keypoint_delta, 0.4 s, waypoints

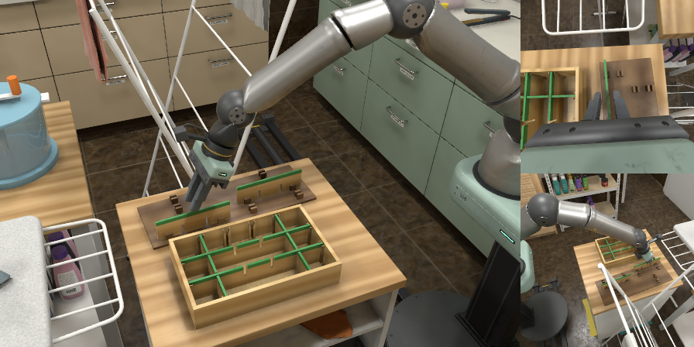R -140 697 801, -43 88 -20, -42 0 91, 22. Camera 787, 0 61 79, 100 0 0

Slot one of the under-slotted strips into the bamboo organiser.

R499542500
